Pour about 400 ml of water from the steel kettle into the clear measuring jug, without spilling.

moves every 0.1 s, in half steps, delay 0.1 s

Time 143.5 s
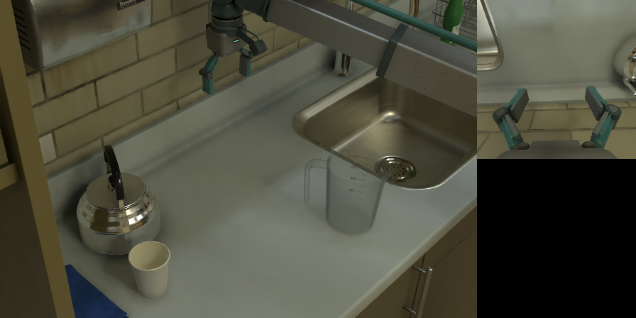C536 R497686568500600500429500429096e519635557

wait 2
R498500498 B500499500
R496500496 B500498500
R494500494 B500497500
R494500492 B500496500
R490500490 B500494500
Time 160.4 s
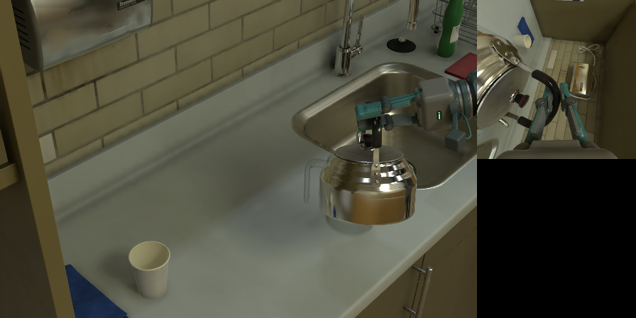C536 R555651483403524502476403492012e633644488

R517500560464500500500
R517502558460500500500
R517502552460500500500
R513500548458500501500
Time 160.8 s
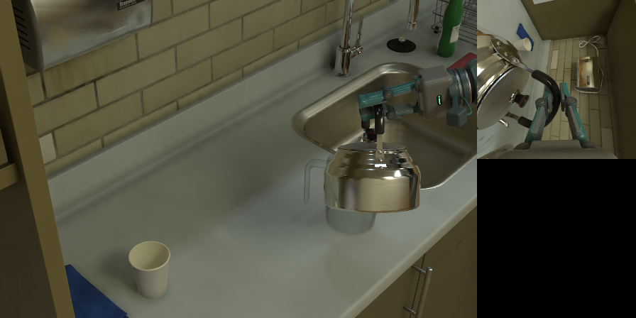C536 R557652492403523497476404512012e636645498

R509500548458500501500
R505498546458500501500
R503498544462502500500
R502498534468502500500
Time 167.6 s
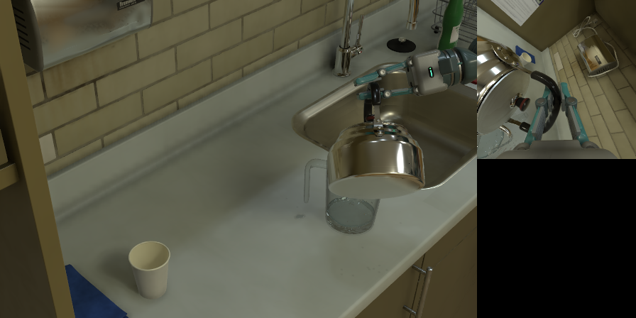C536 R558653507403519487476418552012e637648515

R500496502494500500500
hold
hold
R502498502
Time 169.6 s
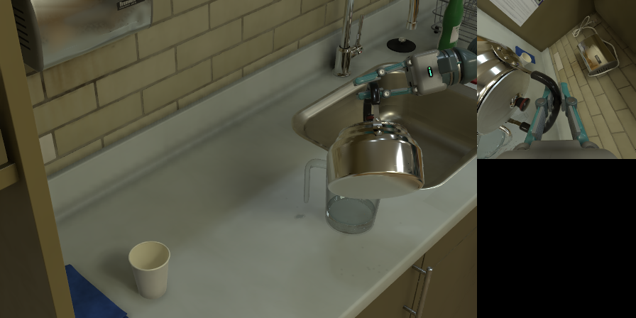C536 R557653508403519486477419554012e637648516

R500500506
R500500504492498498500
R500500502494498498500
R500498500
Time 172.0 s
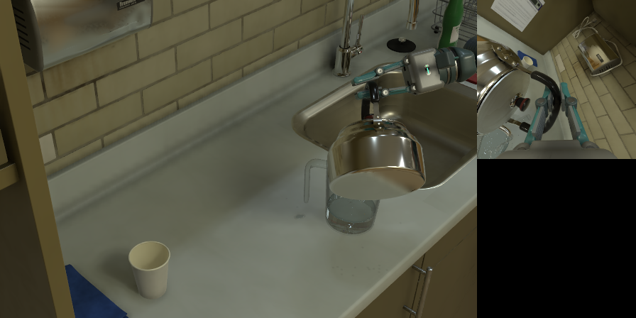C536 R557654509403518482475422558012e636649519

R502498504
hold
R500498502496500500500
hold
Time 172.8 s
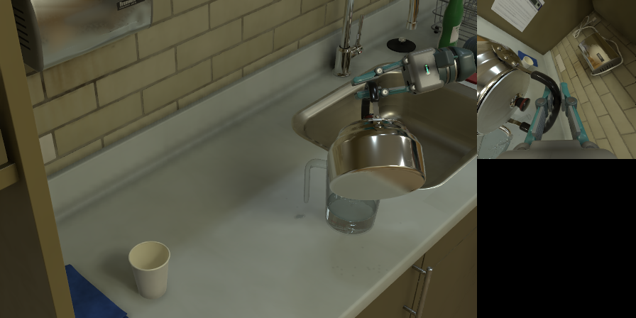C536 R557654510403518482475423559012e636649519

hold
hold
hold
hold
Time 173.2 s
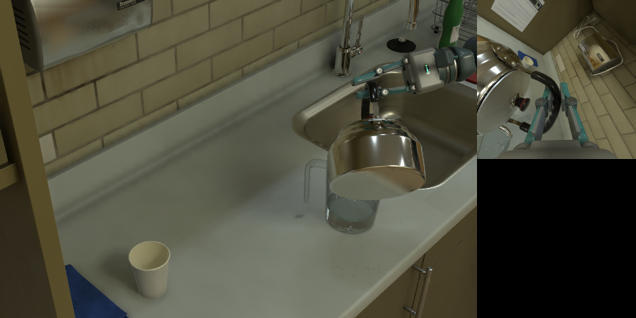C536 R557654510403518482475423559012e636649519

hold
hold
hold
hold
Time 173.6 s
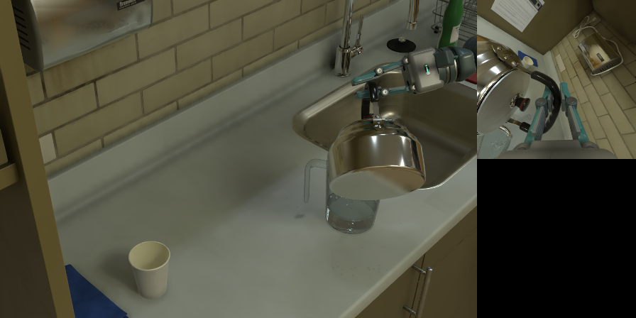C536 R557654510403518482475423559012e636649519

hold
hold
hold
hold
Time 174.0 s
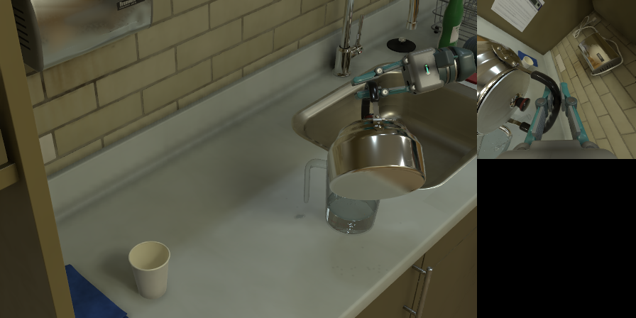C536 R557654510403518482475423559012e636649519

hold
hold
hold
hold
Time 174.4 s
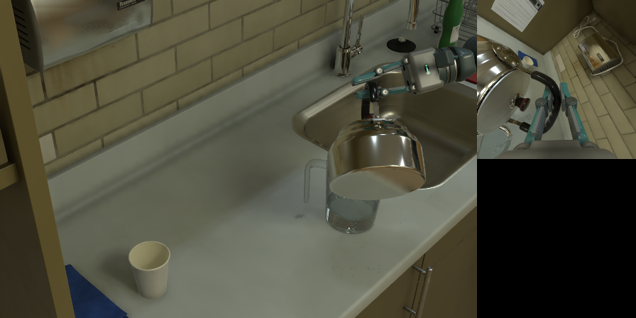C536 R557654510403518482475423559012e636649519

hold
hold
hold
hold
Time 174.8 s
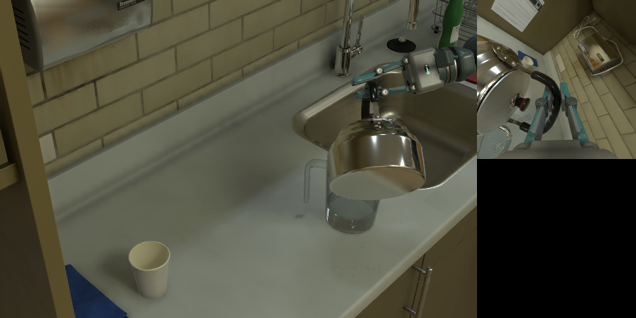C536 R557654510403518482475423559012e636649519

hold
hold
hold
hold
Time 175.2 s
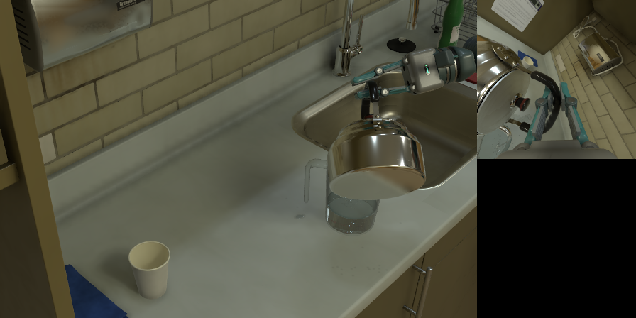C536 R557654510403518482475423559012e636649519

hold
hold
hold
hold
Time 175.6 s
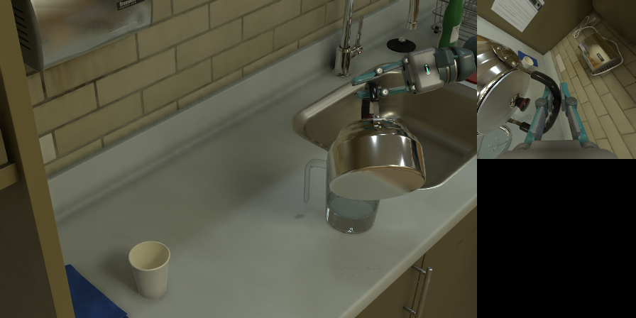C536 R557654510403518482475423559012e636649519

hold
hold
hold
hold
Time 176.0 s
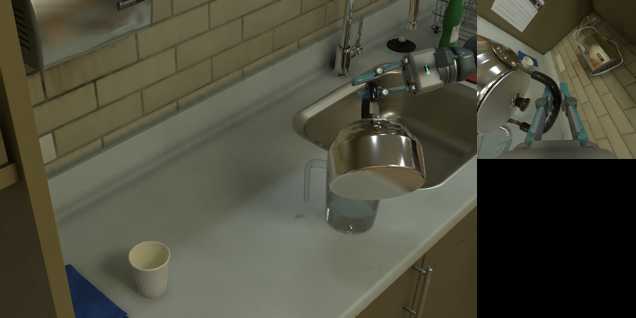C536 R557654510403518482475423559012e636649519

hold
hold
hold
hold
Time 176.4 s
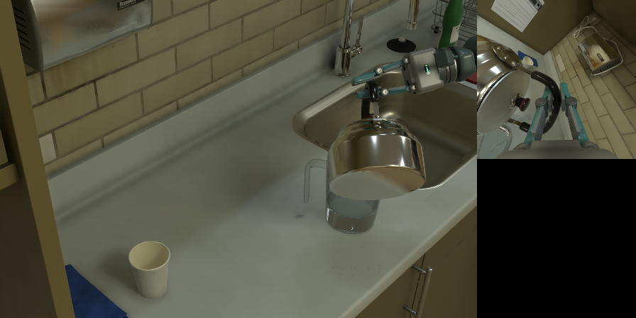C536 R557654510403518482475423559012e636649519

hold
hold
hold
hold
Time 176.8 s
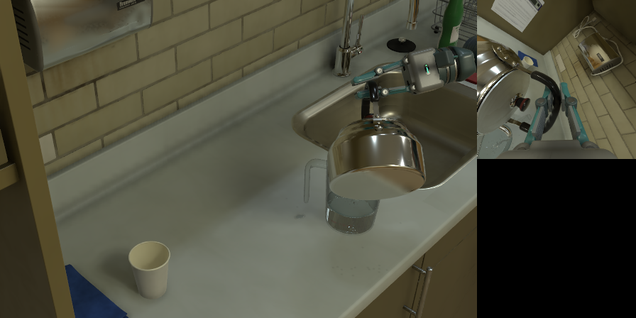C536 R557654510403518482475423559012e636649519

hold
hold
hold
hold
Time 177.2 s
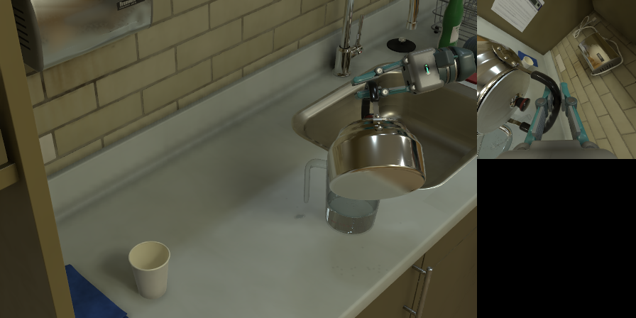C536 R557654510403518482475423559012e636649519

hold
hold
hold
hold
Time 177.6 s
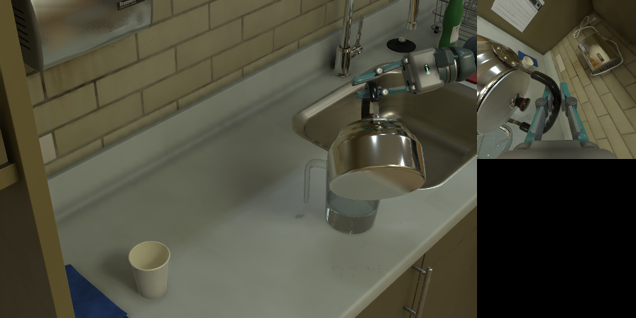C536 R557654510403518482475423559012e636649519

hold
hold
hold
hold
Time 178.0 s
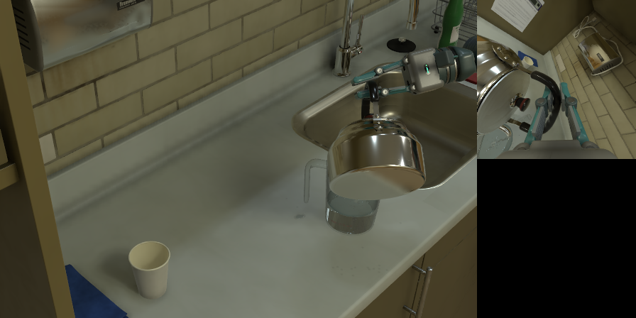C536 R557654510403518482475423559012e636649519

hold
hold
hold
hold
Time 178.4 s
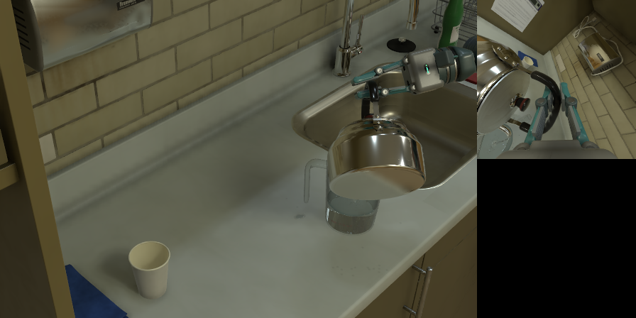C536 R557654510403518482475423559012e636649519

hold
hold
hold
hold
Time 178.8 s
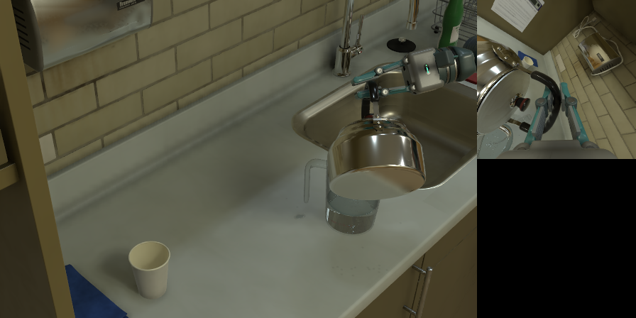C536 R557654510403518482475423559012e636649519

R502496490504500500500
R502494480512500500500
R502494468522500500500
R502494460526500500500
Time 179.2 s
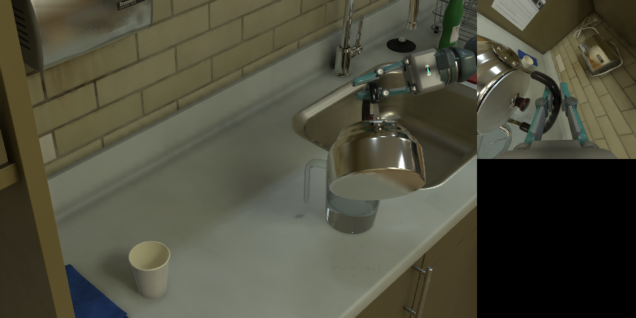C536 R557653507403519483475420554012e636649517

R499494456530500500500
R499494454532500500500
R499494456534500500500
R501496456536498500500
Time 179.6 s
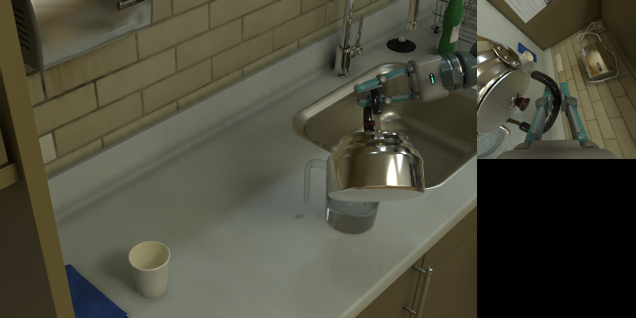C536 R557653500403522488475411538012e636647509

R501496458536498500500
R501496458536498500500
R502494460536500500500
R502492460536500500500
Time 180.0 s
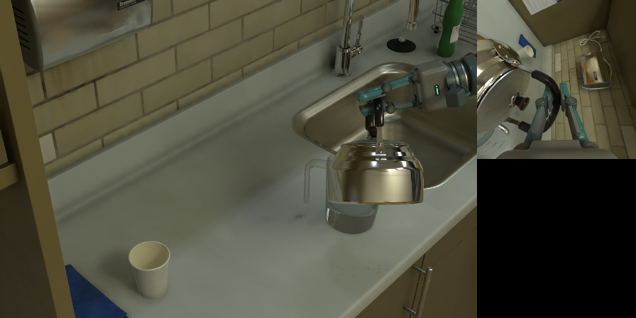C536 R557653494403524492474405519012e636646502

R501490452538500500500
R499492446536500500500
R499494448532500500500
R499496456524500500500
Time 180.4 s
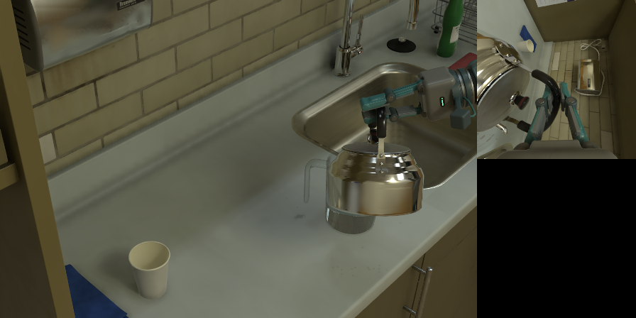C536 R557652486403526497474403500012e635644493

R502496474
R502496486508498500500
hold
hold
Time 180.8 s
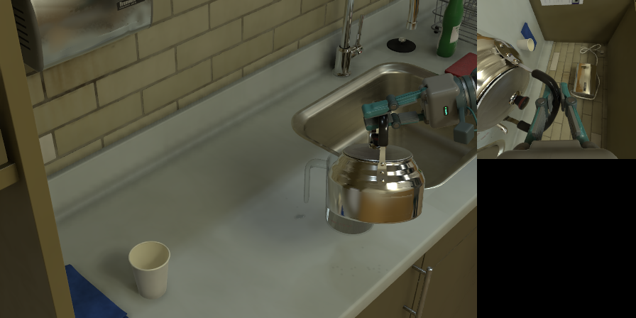C536 R557651483403526499474404493012e635644490

hold
hold
hold
R502498500502502500500
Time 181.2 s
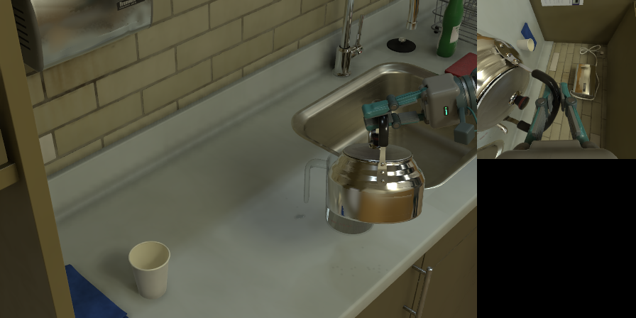C536 R557651483403526498475404493012e635644490

hold
hold
R500498500500500500500
hold
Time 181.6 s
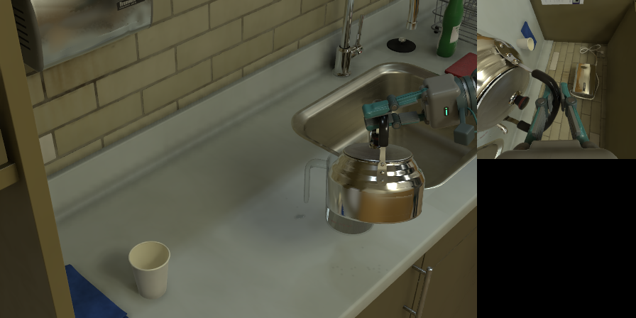C536 R557651483403526499475404492012e635644489

hold
hold
hold
hold
